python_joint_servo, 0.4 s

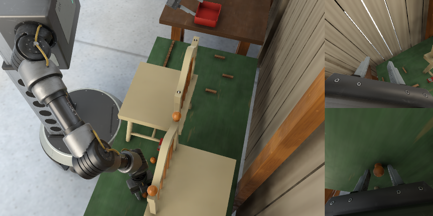R joints 57 54 -117 80 -34 -29 0, 405 -534 25, 14 -28 -95, 90 44 0, 50. L joints 61 34 -50 120 -65 -61 -110, 635 141 482, 87 -27 -42, -49 -59 -64, 50. Torso joints 675. Base. Camera 468 -892 1375, 1 51 -86, 100 -1 1
right.servo_j([0.996, 0.939, -2.046, 1.400, -0.586, -0.504, -0.008])
right.gripper.move(0.050)
left.servo_j([1.065, 0.586, -0.874, 2.090, -1.127, -1.059, -1.915])
left.gripper.move(0.050)
torso.move(0.675)
base.move(0.000, 0.000, 0.000)

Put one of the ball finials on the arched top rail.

right.servo_j([0.983, 0.929, -2.046, 1.374, -0.569, -0.493, -0.017])
